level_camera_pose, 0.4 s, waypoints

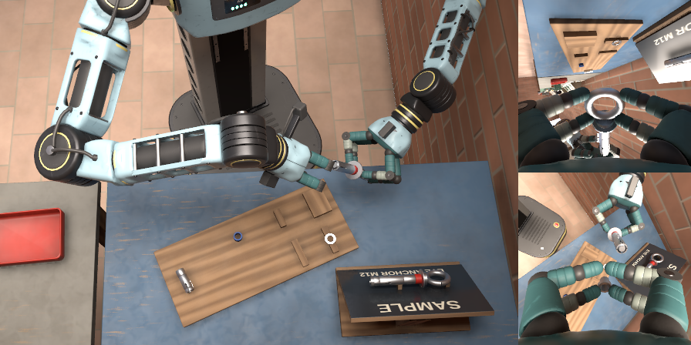R 86 973 354, 49 86 13, 76 -35 -54, 1, tips 19 -9 107, 19 8 106, -19 13 109, -19 -13 109. L 188 1093 379, -65 41 -64, 62 -20 -76, 33, tips 19 24 109, 19 -24 110, -19 -21 110, -19 21 109. Base. Camera 1228, 0 94 33, 100 0 0
R522743339549586513576465446001t500500500i500500500m500500500r500500500 L547773345435541436562480424033t500500500i500500500m500500500r500500500 B500500500

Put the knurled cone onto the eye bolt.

R531741345553583515580457458001t500501499i500499499m500495497r500506496 L547773345435544438558476422017t500488494i501518489m501512494r501485487
